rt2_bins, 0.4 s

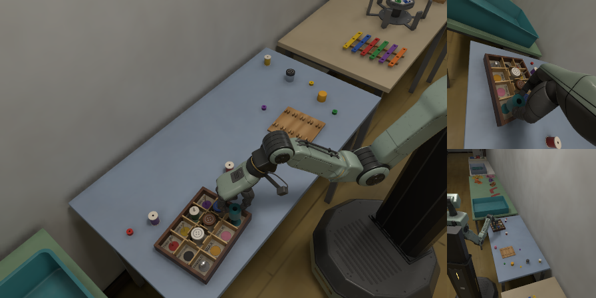R 687 -135 95, 0 0 -100, 97 -26 0, 19, tips 20 29 149, 20 79 150, 8 54 76, -14 52 67. Base. Camera 916 355 1025, -25 -59 -77, -90 43 -4

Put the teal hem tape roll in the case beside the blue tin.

0 127 127 104 128 128 128 246 128 128 128 128 128 128 128 128 128 128 128 128 128 128 128
